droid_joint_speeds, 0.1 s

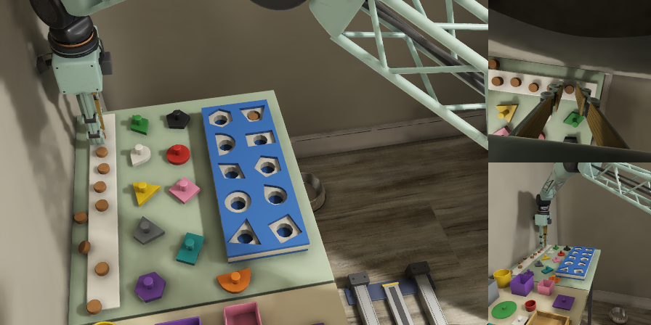R joints 40 64 58 3 55 -42, 836 -664 821, 7 0 -100, -1 -100 0, 34. Torso joints 92. Camera 639 133 1644, -11 -61 -79, -98 19 0

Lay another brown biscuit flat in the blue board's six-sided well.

[0.00, 0.00, 0.00, 0.00, 0.00, 0.00, 0.88, 0.000]
